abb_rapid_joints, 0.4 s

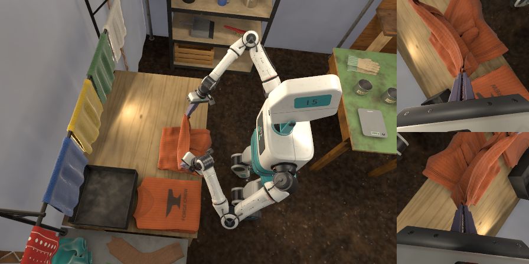R joints -43 134 31 116 -82 35 -63, 507 -219 949, 39 22 -90, 78 44 44, 4. L joints 50 28 -40 113 -130 101 -65, 513 106 946, 39 -25 -89, -76 45 -46, 4. Torso joints 350. Base. Camera 487 595 2304, -3 -46 -89, -100 -5 6
T_ROB_R: MoveAbsJ [-43.2,134.2,31.2,115.6,-81.6,35.2,-63.0], vmax, fine, tool0;
T_ROB_R: g_MoveTo 3.6;
T_ROB_L: MoveAbsJ [49.9,28.1,-39.7,113.4,-129.9,101.0,-65.4], vmax, fine, tool0;
T_ROB_L: g_MoveTo 3.6;
Set_torso [349.8];
Set_base [0.0,0.0,0.0];

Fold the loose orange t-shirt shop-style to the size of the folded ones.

T_ROB_R: MoveAbsJ [-46.8,139.7,34.8,106.2,-73.7,40.2,-64.8], vmax, fine, tool0;
T_ROB_R: g_MoveTo 3.4;
T_ROB_L: MoveAbsJ [60.3,25.7,-47.4,101.5,-126.0,100.6,-62.5], vmax, fine, tool0;
T_ROB_L: g_MoveTo 0.0;
